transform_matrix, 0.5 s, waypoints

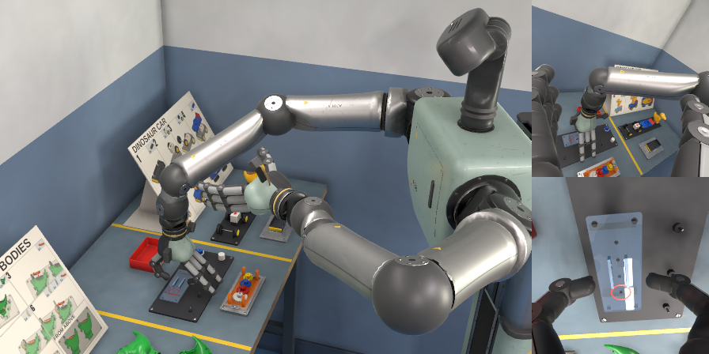R 658 -211 29, -1 0 -100, -94 35 1, 48, tips 0 -34 130, 23 103 129, 0 32 131, -23 103 129. L 515 -34 445, 57 -82 -7, -76 -56 33, 126, tips 0 76 145, 23 -74 147, 0 -74 147, -23 -74 147. Camera 527 1134 1118, -5 -86 -50, -100 5 2
right matrix: -0.347 -0.938 -0.014 0.658 -0.938 0.347 0.003 -0.211 0.002 0.014 -1.000 0.029; gripper: 0.048; thumb: 0.000 -0.034 0.130; index: 0.023 0.103 0.129; middle: 0.000 0.032 0.131; ring: -0.023 0.103 0.129
left matrix: 0.310 -0.761 0.570 0.515 0.134 -0.559 -0.818 -0.034 0.941 0.330 -0.071 0.445; gripper: 0.126; thumb: 0.000 0.076 0.145; index: 0.023 -0.074 0.147; middle: 0.000 -0.074 0.147; ring: -0.023 -0.074 0.147

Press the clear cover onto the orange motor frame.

right matrix: -0.347 -0.938 -0.013 0.658 -0.938 0.347 0.003 -0.210 0.001 0.013 -1.000 0.014; gripper: 0.042; thumb: 0.000 -0.030 0.129; middle: 0.000 0.027 0.130; ring: -0.023 0.102 0.130
left matrix: 0.309 -0.761 0.570 0.515 0.134 -0.559 -0.819 -0.034 0.941 0.330 -0.071 0.445
